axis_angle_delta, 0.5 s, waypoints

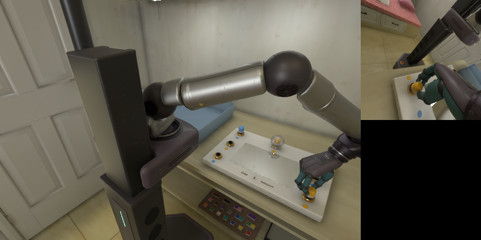R 282 -440 71, 0 1 -100, -69 73 1, 15, tips 7 30 124, 24 62 125, 6 59 124, -10 43 56, -22 41 51. Base. Camera -309 -426 606, 64 59 -49, 65 -75 -5

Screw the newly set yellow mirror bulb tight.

position: -0.1 -0.5 0.1; rotation: -0.06 -0.02 1.00 14.7; gripper: 3.7; thumb: 0.9 -1.1 0.0; index: 0.0 1.0 0.0; middle: 0.0 1.3 0.1; ring: 0.0 -0.1 0.3; little: 0.0 -0.2 0.5
base: 0.0 0.0 0.0
